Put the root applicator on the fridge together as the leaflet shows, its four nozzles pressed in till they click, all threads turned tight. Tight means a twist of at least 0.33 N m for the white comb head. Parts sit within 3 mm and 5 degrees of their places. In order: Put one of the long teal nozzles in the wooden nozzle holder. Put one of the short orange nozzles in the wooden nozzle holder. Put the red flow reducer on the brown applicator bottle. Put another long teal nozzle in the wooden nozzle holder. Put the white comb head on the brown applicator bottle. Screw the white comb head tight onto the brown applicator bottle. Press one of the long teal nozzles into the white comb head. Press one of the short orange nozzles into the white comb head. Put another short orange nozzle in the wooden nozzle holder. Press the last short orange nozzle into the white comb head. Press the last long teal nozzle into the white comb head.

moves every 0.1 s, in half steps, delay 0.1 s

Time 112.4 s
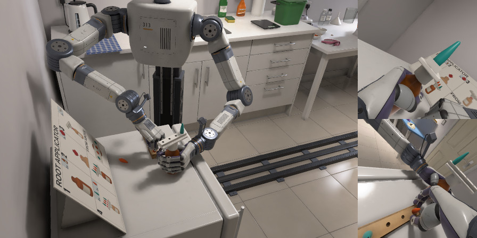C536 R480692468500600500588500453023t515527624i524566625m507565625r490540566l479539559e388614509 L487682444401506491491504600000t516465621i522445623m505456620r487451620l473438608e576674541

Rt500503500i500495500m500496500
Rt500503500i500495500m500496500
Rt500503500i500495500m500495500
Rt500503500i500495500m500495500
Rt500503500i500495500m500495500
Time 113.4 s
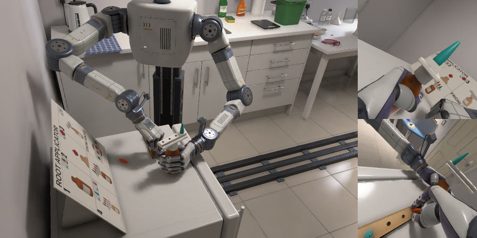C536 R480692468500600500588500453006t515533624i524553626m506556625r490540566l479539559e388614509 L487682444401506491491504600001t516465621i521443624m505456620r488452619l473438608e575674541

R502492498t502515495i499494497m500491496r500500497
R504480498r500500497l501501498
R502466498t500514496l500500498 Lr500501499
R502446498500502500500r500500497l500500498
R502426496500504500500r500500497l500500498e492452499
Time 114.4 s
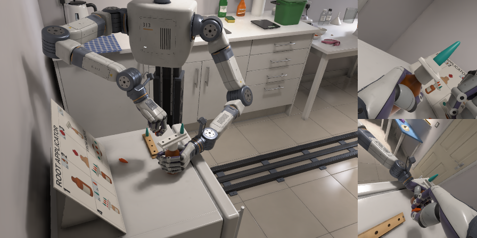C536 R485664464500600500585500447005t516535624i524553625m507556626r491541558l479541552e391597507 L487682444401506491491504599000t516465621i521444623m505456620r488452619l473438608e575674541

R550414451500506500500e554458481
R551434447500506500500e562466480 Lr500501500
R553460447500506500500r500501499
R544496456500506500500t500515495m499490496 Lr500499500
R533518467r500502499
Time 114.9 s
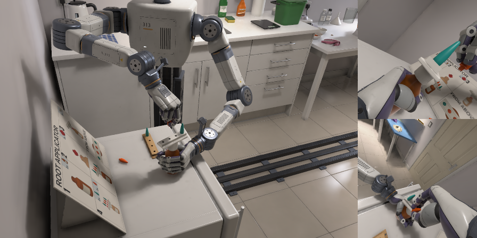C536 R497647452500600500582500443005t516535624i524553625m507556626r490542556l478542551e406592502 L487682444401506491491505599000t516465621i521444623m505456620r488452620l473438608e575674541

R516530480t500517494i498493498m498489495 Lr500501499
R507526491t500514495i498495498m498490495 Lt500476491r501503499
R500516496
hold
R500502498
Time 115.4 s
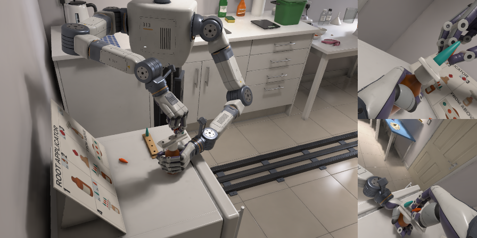C536 R501652448500600500581500442004t516535624i523553625m505556626r490543556l478542551e409595501 L487682444401506491491504599000t516465621i521444623m505456620r489452619l473438608e575674541

R500502500500502500500
hold
R500500498
hold
hold
hold
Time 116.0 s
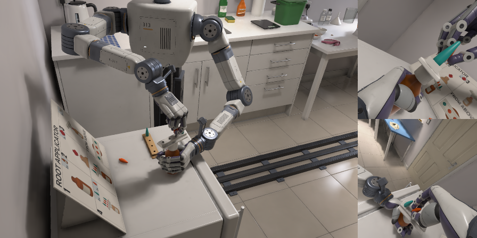C536 R501652448500600500581500441004t516535624i523553625m505556626r490543556l478542551e409595501 L487682444401506491491504599000t516465621i521444623m505456620r489452619l473438608e575674541

R500502498498500502500
R502502498494500503500t499513495
R502504500492500503500
R502504500492498503500
R502508500
R502510498498500502500
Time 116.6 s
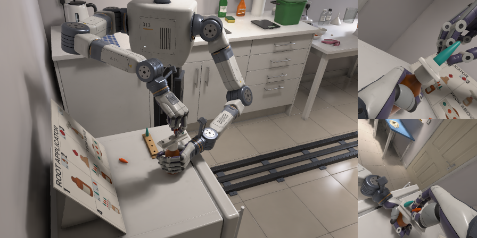C536 R501653448498600495581499442004t515535624i523553625m505556626r490543556l478542551e409594501 L487682444401506491491504599000t516465621i521444623m505456620r489452619l473438608e575674541

R500512498
R500512498
R500514498 Li499514495r500501500
R500516498t499515495i499494498m500489495
R500520498t499518494i499493497m500489494e502500500
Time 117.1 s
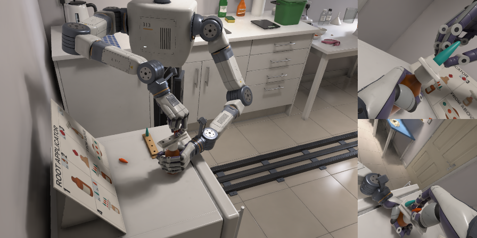C536 R501655448497600495581499441004t515535624i523553625m505555625r490543556l478542551e410595501 L487682444401506491491505600000t516465621i521444623m505456620r489452619l473438608e575674541

R500522498t499520493i498492497m500488494e502502500
R500520498i498493497
Rt500520493i498494498
R500510498
R498502498
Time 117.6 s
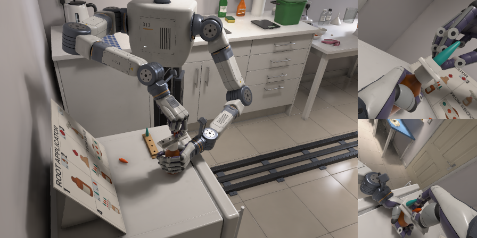C536 R501656448497600495581499441004t515535624i523552625m506555625r490543556l478542551e410594501 L487682444401506491491505600000t516465621i521444623m505456620r488452620l473438608e575674541

R498498498
R500498498
R500498498t500516494i499495497m499488494
Rt499513496i499496498m499490495
hold
Rt499515494i498495498m499489494
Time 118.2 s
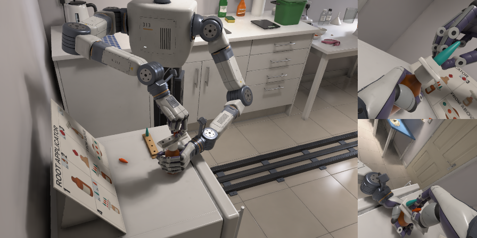C536 R501656448497600495581499441004t515535624i523552625m505556626r490543556l478542551e410594501 L487682444401506491491504600000t516465621i521444623m505456620r488452620l473438608e576674541

Rt499514496i499496499m500490495
Rt500515495m500489494
Rt500517494i499494498m500488494
Rt499514495i499496498m499489495
Rt499516494i498495498m499489494
Rt500508497i499498499m500494497
R500502498t501500500i500500501m501500500
R500504498t500498500i500502500m500502500
Rt500496500i500504500m500504500
Rt499490500i500514499m500512499r500499502l500499501
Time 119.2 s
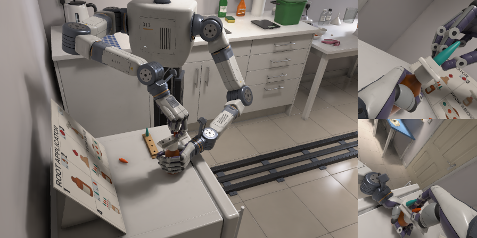C536 R501656448497600495581499441009t515532624i524554625m506559626r490543556l478542551e410594501 L487682444401506491491504600000t516465621i521444623m505456620r488452620l473438608e575674541

Ri500516499m500511499r500500504l500500503
Rt500496500i500511500m500506499r500499504l500499504
Rt500501500i500503501m500501500r500497504l501497504
R500492498i500499501r500498504l501498504
R500478498r500499505l501499504 Li499514494r499501500
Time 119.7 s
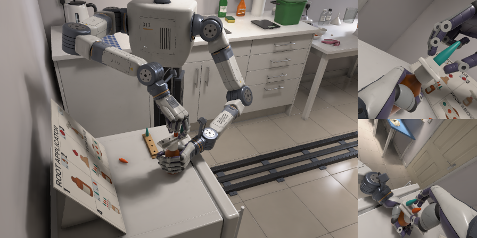C536 R501656448497600495581499441027t515526624i524568625m507568625r490540562l479539557e410594501 L487682444401506491491504599000t516465621i521444623m505456620r488452620l473438608e575674541

R500462498m500499500
R502454500 Lr500499500
R502458498r500500501 Li500513495r500497501l501502500
R500478498 Lr500499501
Li500512496r500504499
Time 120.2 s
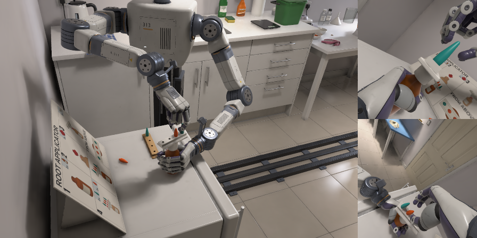C536 R501647448497600495581499441026t515526624i524567625m507567625r490540566l479539559e409590502 L487682444401506491491505599000t516465621i520446622m505456620r488449621l473438608e575674541

hold
Lr500500499
Lt499476491r500497501
hold
Lr501503499
Rt500496501i499506501m499497498
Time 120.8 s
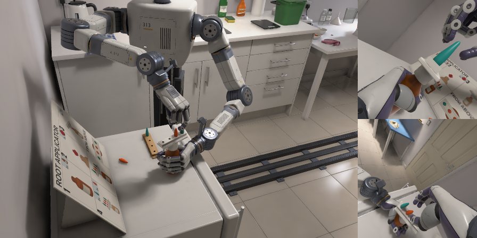C536 R501647448497600495581499441026t515526624i524567625m507567625r490540566l479539559e409590502 L487682444401506491491504599000t516465621i521446622m505456620r488449621l473438608e575674541

Rt500484502i498518502m498484486
Rt500471501i495529501m499479470
Rt501468498i494529497m501482459
Rt501477497i494519496m501493466
Rt500488497m501498484
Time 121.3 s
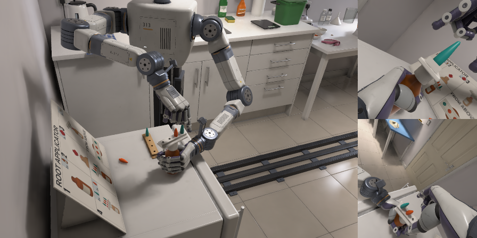C536 R501647448497600495581499441065t515492624i517601626m506544582r490540566l479539559e409590502 L487682444401506491491505599000t516465621i521446622m505456620r488451620l473438608e575674541

Ri498505498m500499494
Rm500500497
R500500498t500510501i500495501
R494496499500504502500t500517501i500488501
R484492501498510502500t500515501i500489500
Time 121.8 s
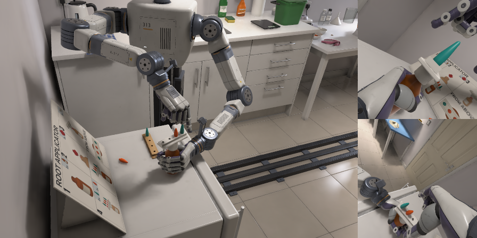C536 R500646448497600495581500441058t515497624i515597626m506544574r490540566l479539559e409590502 L487682444401506491491504599000t516465621i521446622m505456620r488451620l473438608e575674541

R468490503497518506500t500512500i500493499e483464510
R454488506497524508500t500514500i500491499
R446492507497528512500t500514500i500488500
R444504507497532512500t500512500i500488500
R446518507497534514500t500509500i500488500
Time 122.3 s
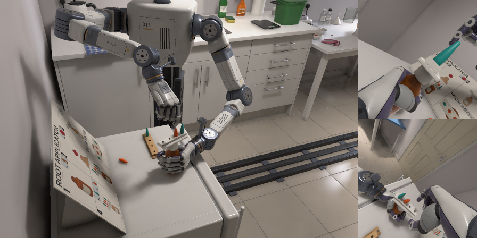C536 R489644450488599493567503425028t515518624i515579625m506544574r490540566l479539559e404581504 L487682444401506491491505599000t516465621i521446622m505456620r488451620l473438608e575674541

R446532507497534514500t500498500i500498500
R448540505497534514500t500506499i500492499m500500498r500500499l500500499
R446546505497534514500t500503500i500495500m501500500r500500501l500500501e500492502
R448548505495534514500m500500501r500500501
R450548507495534514500t500504500i500496500m500500501r500500501l500501500
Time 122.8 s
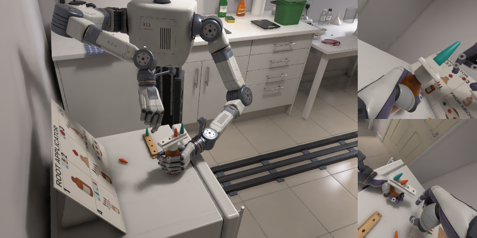C536 R475654451475597496541507409018t515524624i515570625m507543574r490540566l479539560e403579505 L487682444401506491491504599000t516465621i521446622m505456620r488451620l473438608e575674541

R452552506495534514500t501513497i501488497m500500497r500500497l500500498
R452552504497534514500t500499500i499500500m499500500r500500499l501500500
R458554502497534514500i499504501m500500501l500500501
R462558501495534514500t499493501r500500502l500500501
R466562503495534514500r500500501e523548486
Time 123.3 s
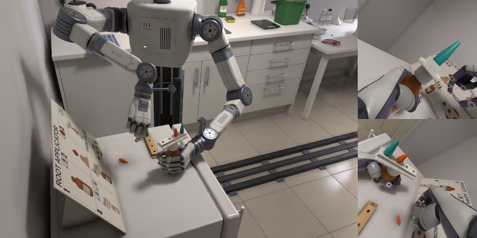C536 R464667453464593502512506401016t515525624i515569625m506544574r490540566l479539560e407585503 L487682444401506491491504599000t516465621i521446622m505456620r488451620l473438608e575674542

R468564503495534512500e523560486
R470566501497534512500e521566488
R472566501497532514500e521574490
R474564500497530514500e522572494
R476560502497528512500e526558496
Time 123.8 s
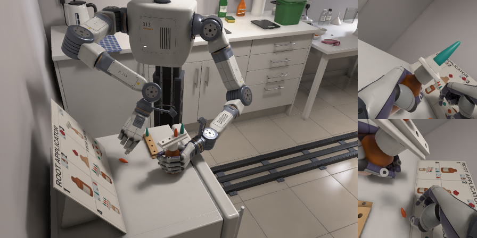C536 R456682454455589510483503401017t515524624i515569626m506544574r490540566l479539560e412601500 L487682444401506491491504599000t516465621i521446622m505456620r488451620l473438608e575673542

R478554502497522508500e522540498
R482546502497516506500
R486538499
R490534501500504502500e498536504 Lt500475491i500512496r500502499l500502500
R494526501e492534505
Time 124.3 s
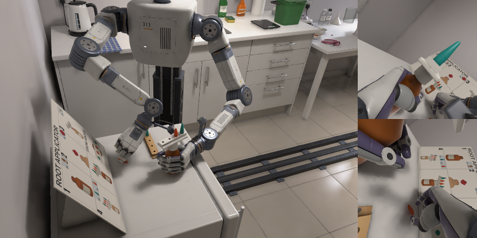C536 R452693455452587514471500404017t515524624i515569626m506544574r490540566l479539560e415610501 L487682444401506491491504599000t516465621i521446622m505456620r488451620l473438608e575674542

R496520500e492528505
R498512500 Li498510497
hold
hold
Li499514495r500501500
hold
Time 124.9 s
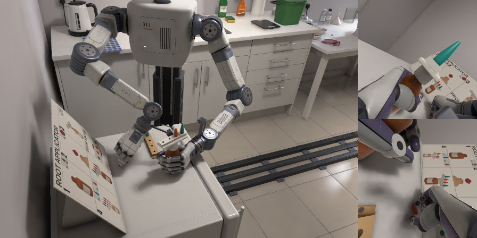C536 R451696455452587515471500404017t515524624i515569626m506544574r490540566l479539560e414614501 L487682444401506491491504599000t516465621i522445623m505456620r488451620l473438608e575674541

hold
Rt500504501i500494500 Li499512496r500500499
hold
Rt500505500i500493500
Rt501506500i501493500 Lr500502500
Rt501506500i501493500
Rt500505500i501492500
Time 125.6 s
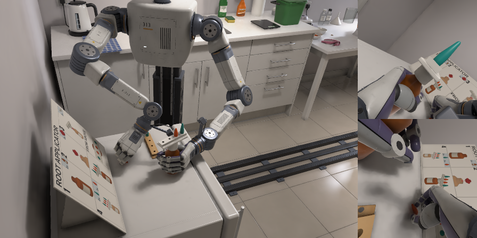C536 R451696455452587515471500404007t515531625i515562626m506544574r490540566l479539560e414614501 L487682444401506491491504600000t516465621i522444623m505456620r488451619l473438608e575674541

Rt500505500i501492500 Lr500499500l500503499
Rt500503499i501495498
Rt501507498i502492497m500500499r500500499l500500499
Rt501511496i502488495m500500497r500500497l501500497 Lr501503499
R500500498t501513495i502487495
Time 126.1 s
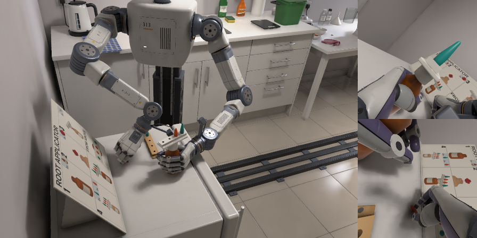C536 R451696455452587515471500404002t515533625i516558626m506544574r490540565l478539559e414614501 L487682444401506491491504600000t516465621i522444623m505456620r488450620l473439608e575674541

R502496498t501513496m500500497r500500497l501501497
R504486498t501510497i501491497m500500497r500500497l501500497
R508478497500498498500t501506499i501494499m500500497r500500497
R510476499503496494500t502507498m500500497r500500497l500500498
R512478501509492485500m500500497r500501498
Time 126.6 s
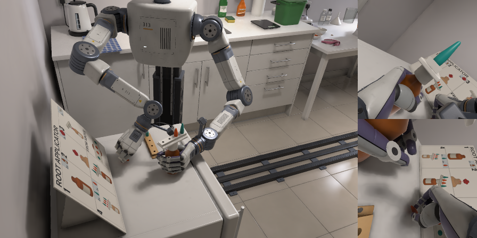C536 R452693455453587514471500404002t515533625i516557626m507544569r490540560l479539555e413612501 L487682444401506491491504600000t516465621i522444623m505456620r488452619l473439608e575674541

R512484503512488479500l500501499
R512490505516484472500
R512496505517482468500
R512496505519482466500
R514498505519482468500t500508498i501492497r499501500
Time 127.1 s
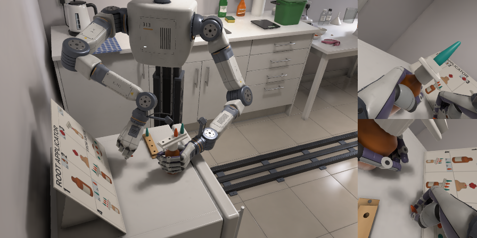C536 R456690456470593521485517403002t516533624i516557627m507544566r491541559l479540553e402610503 L487682444401506491491504600000t516465621i522444623m505456620r488452619l473439608e575674541

R515498507519482468500t500507498i501493497
R514498505519480468500
R512496505519482466500i501494498e463508515
R514496505517482466500t501507498
R514498505517482468500t501509498i501492498
